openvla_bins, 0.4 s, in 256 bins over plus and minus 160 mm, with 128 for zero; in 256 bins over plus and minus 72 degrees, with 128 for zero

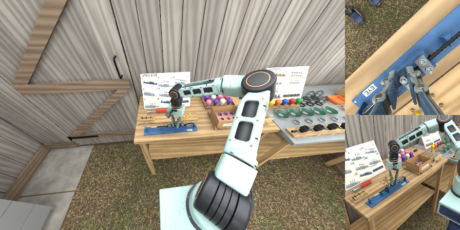R 23 67 822, 0 68 73, -93 -27 25, 18. Base. Camera 724, 0 -69 -73

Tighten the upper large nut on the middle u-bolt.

134 127 128 128 71 67 34 128 128 128
